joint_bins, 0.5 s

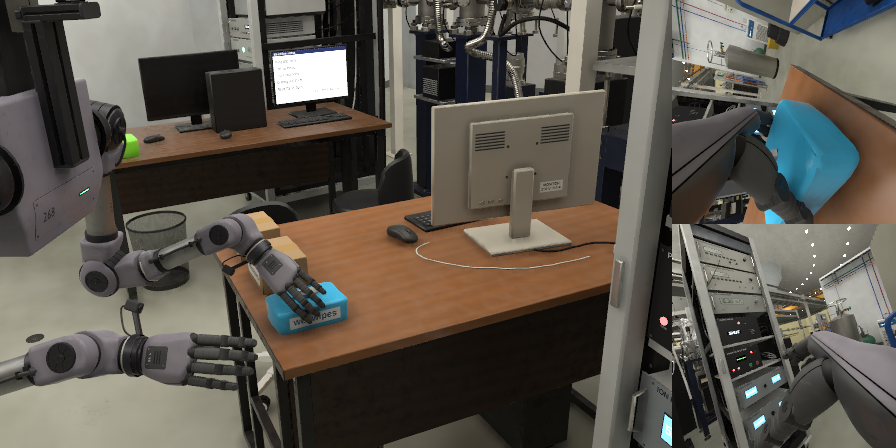R joints -32 10 138 158 19 -98, 409 -162 923, 81 45 -37, 59 -65 48, 96, tips 15 -12 123, 26 105 124, 5 106 125, -16 106 122, -40 102 103. L joints -13 3 127 21 -65 -73, 440 251 787, 54 29 -79, -48 88 -1, 96, tips 15 12 123, 27 -114 119, 5 -106 125, -16 -104 122, -39 -98 105. Torso joints 390. Base. Camera 696 -995 1460, -13 93 -36, 99 11 -5

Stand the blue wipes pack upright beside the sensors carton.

128 128 128 128 128 128 255 128 128 128 128 128 128 128 128 128 128 128 128 128 128 128 128 129 129 128 127 129 255 128 147 120 129 114 118 128 114 122 127 115 123 126 118 121 128 128 128 128
